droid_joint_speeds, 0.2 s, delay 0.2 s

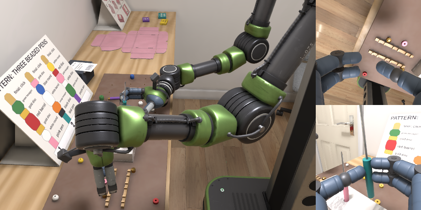R joints -26 2 84 90 -49 -10, 575 137 158, 82 58 4, 57 -81 12, 7, tips 0 -12 129, 12 11 130, -12 11 130. L joints 29 26 84 43 -111 97, 574 413 134, 0 -1 -100, 34 -94 0, 21, tips 0 20 130, 12 -18 131, -12 -18 130. Torso joints 650. Base. Camera 423 858 666, 5 -82 -57, -100 -6 0

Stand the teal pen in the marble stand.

[0.00, 0.02, -0.11, 0.08, 0.00, -0.12, 1.00, 0.000, 0.000, 0.000, 0.000, 0.000, 0.000, 0.000, 0.000, 0.000, 0.00, 0.00, 0.00, 0.00, 0.00, 0.00, 0.84, 0.000, 0.000, 0.000, 0.000, 0.000, 0.000, 0.000, 0.000, 0.000, 0.000, 0.000, 0.000, 0.00]
